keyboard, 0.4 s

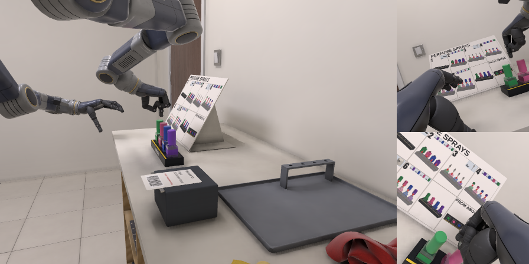R -134 172 975, 26 94 22, 85 -33 40, 0, tips 21 44 81, 17 47 124, 6 44 74, -10 40 66, -22 39 60. L -364 221 1111, 73 66 -16, -67 66 -33, 96, tips 15 12 123, 21 -106 124, 4 -106 125, -13 -107 122, -28 -104 102. Base. Camera 1149, 0 24 97, 100 -1 0

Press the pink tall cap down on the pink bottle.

R> d10 f10 s25 index 0 -2 0 L> s1
